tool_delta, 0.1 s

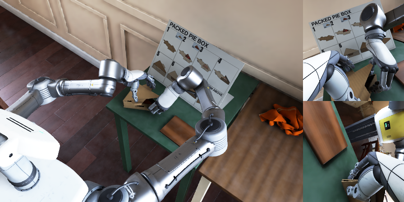R 39 1033 744, -44 84 32, -56 2 -83, 16, tips 16 32 134, 25 60 135, 7 68 137, -11 74 132. L -19 959 774, 26 95 -17, -66 5 -75, 87, tips 10 1 134, 25 -103 135, 6 -103 135, -11 -103 131. Camera 1060, 1 80 60, 100 -1 0

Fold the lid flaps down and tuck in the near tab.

R500499501500500500485t500505499i499496498m500497499r500499500 L499500501500500500499t500500500i500500500m500500500r500500500
